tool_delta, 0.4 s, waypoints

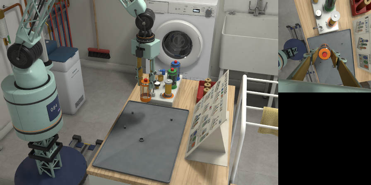R 21 829 1337, 0 100 -1, 80 -1 -60, 56. Base. Camera 1035, -1 55 83, 100 2 0

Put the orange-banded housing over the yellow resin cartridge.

R568513462500502424492 B500500500
